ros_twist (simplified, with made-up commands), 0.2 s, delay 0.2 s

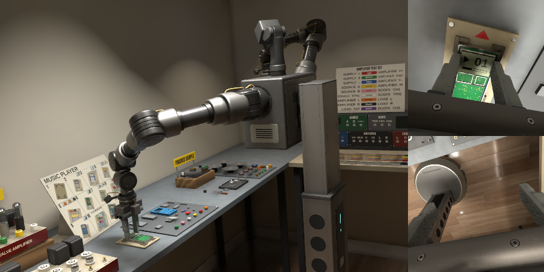R 305 -465 436, 0 0 -100, 0 -100 0, 110. L 458 525 28, 0 0 -100, 4 -100 0, 42. Base. Camera -642 1603 623, 55 -82 -16, -83 -55 -9

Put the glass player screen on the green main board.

right_twist: {linear: {x: 0.000, y: 0.000, z: 0.000}, angular: {x: 0.00, y: 0.00, z: 0.00}}
right_gripper: {position: 0.110}
left_twist: {linear: {x: 0.000, y: 0.000, z: 0.000}, angular: {x: 0.00, y: 0.00, z: 0.00}}
left_gripper: {position: 0.047}
cmd_vel: {linear: {x: 0.000, y: 0.000}, angular: {z: 0.00}}
